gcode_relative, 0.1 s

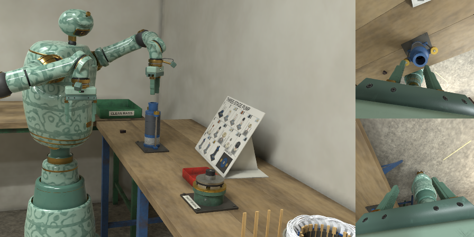R 293 -431 1067, 0 -1 -100, -86 -50 0, 86. L 466 38 1122, 1 0 -100, -12 -99 0, 48. Base. Camera 926 -1900 1412, -17 96 -20, 98 18 5

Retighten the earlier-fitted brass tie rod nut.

T2 G91 G1 X-8.4 Y17.4 Z5.6
